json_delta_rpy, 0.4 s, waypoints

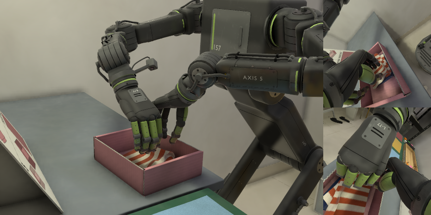R 471 146 86, -3 2 -100, -11 99 2, 22, tips 15 28 124, 21 66 126, 4 65 125, -13 66 122, -27 68 109. L 395 124 84, 12 -2 -99, -10 99 -3, 22, tips 15 -28 124, 21 -66 125, 4 -66 126, -12 -66 122, -27 -68 109. Base. Camera 888 835 438, -53 -79 -31, -84 54 3

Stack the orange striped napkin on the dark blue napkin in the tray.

{"right": {"position": {"x": -0.1, "y": -0.4, "z": 2.4}, "rotation": {"roll": 0.1, "pitch": 0.0, "yaw": 0.0}, "thumb": {"thumb_x": -0.1, "thumb_y": -0.1, "thumb_z": 0.0}, "index": {"index_x": 0.0, "index_y": 0.1, "index_z": 0.0}, "middle": {"middle_x": 0.0, "middle_y": -0.1, "middle_z": 0.0}, "ring": {"ring_x": 0.0, "ring_y": 0.1, "ring_z": 0.0}, "little": {"little_x": -0.2, "little_y": -0.3, "little_z": 0.0}}, "left": {"position": {"x": 0.7, "y": 0.0, "z": 2.7}, "rotation": {"roll": 0.1, "pitch": 0.0, "yaw": 0.0}, "grip": 0.24, "thumb": {"thumb_x": 0.1, "thumb_y": 0.9, "thumb_z": 0.7}, "index": {"index_x": 0.0, "index_y": 0.1, "index_z": 0.0}, "middle": {"middle_x": 0.2, "middle_y": 0.4, "middle_z": 0.3}, "ring": {"ring_x": 0.0, "ring_y": -0.2, "ring_z": 0.1}, "little": {"little_x": -0.5, "little_y": 0.3, "little_z": 0.2}}, "base": {"forward": -0.1, "left": 0.0, "turn_left": 0.0}}
